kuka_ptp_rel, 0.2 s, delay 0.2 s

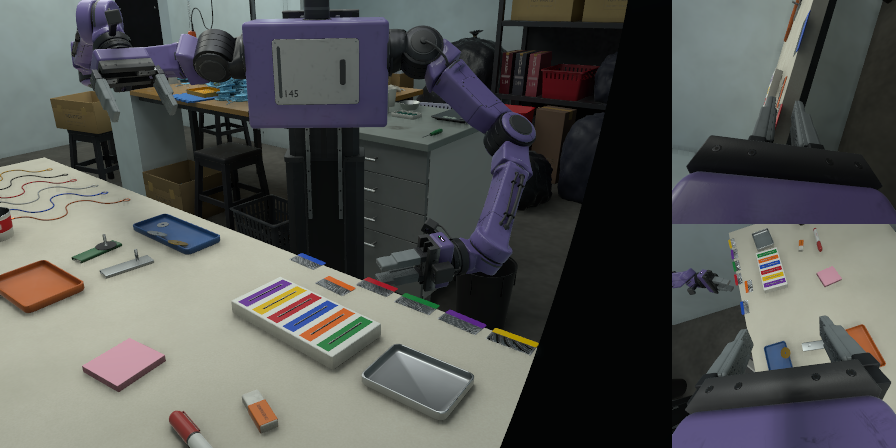R joints 146 98 54 128 84 73 -31, 470 -283 278, 55 49 -67, 68 -73 3, 94. L joints 34 46 120 74 3 -57 -5, 563 144 2, 35 -93 -3, -17 -4 -99, 24. Torso joints 711. Camera 1421 99 461, -92 -4 -39, -4 100 -2

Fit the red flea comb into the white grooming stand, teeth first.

R: PTP_REL {A1 0.01, A2 0.01, A3 0.03, A4 0.05, A5 -0.03, A6 0.03, A7 0.04}
L: PTP_REL {A1 0.46, A2 -0.55, A3 -0.08, A4 -1.19, A5 0.10, A6 -1.56, A7 -0.69}
